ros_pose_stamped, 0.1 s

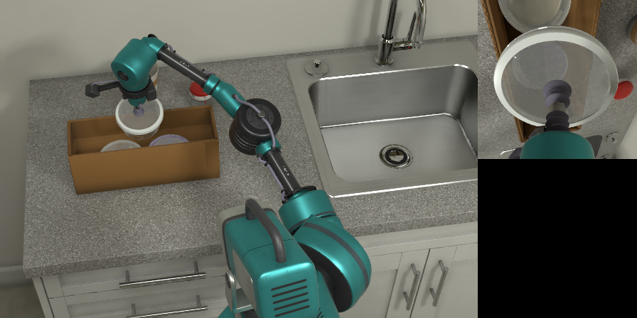R 607 -277 192, 17 -17 -97, 83 -50 24, 0. Camera -336 626 1427, 40 -55 -73, -81 -59 0
pose: {position: {x: 0.6075, y: -0.2769, z: 0.1917}, orientation: {x: 0.864, y: 0.487, z: 0.034, w: 0.119}}
gripper: {position: 0.0000}

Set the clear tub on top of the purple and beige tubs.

pose: {position: {x: 0.6098, y: -0.2799, z: 0.1660}, orientation: {x: 0.866, y: 0.488, z: 0.037, w: 0.107}}
